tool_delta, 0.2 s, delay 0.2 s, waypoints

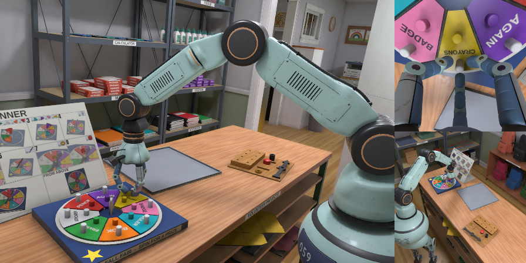R -148 446 881, 3 100 -2, -57 4 82, 25, tips 0 -21 147, 17 10 147, -18 10 146. Base. Camera 502, 3 27 96, 100 -10 0

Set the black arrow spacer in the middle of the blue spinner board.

R472504480498501500508t500496500i504503500m497502501 B500500500
